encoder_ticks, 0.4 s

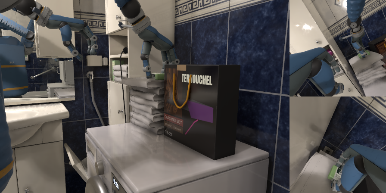R joints 141 -13 -16 99 -17 -18 60, 747 -406 1110, 0 0 -100, 70 -71 0, 53, tips 26 34 198, 37 113 200, 7 112 200, -22 114 193. L joints 128 27 57 116 42 32 -86, 668 -72 1208, 30 -28 -91, -74 53 -40, 48, tips 26 -38 198, 37 -112 199, 7 -112 199, -22 -112 194. Torso joints 328. Camera -277 -683 1161, 94 31 -15, 31 -95 0
3654,1900,1861,3180,1851,1848,2734,53,26,34,198,37,113,200,7,112,200,-22,114,193,3502,2355,2701,3372,2529,2408,1065,48,26,-38,198,37,-112,199,7,-112,199,-22,-112,194,328

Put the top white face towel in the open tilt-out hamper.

3656,1902,1862,3180,1851,1847,2733,39,27,46,196,37,106,198,7,107,199,-22,115,194,3262,2410,2820,3406,2137,2459,1136,49,26,-38,198,37,-112,199,7,-112,199,-22,-112,194,327
